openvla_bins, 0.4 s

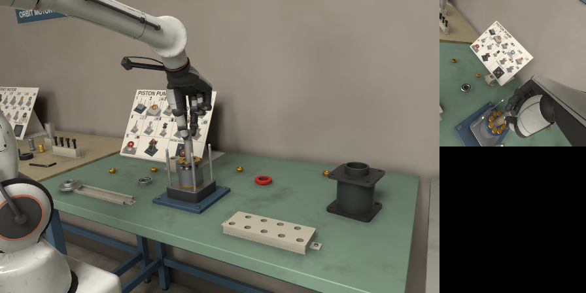R -94 -45 978, 8 95 31, 19 -32 93, 10, tips 22 50 176, 34 81 178, 8 83 178, -14 61 79, -31 60 72. Base. Camera 432, -5 -96 -28

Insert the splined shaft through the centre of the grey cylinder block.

129 128 128 128 128 128 31 128 119 130 129 134 129 128 135 130 128 128 128 128 128 128 128 128 128
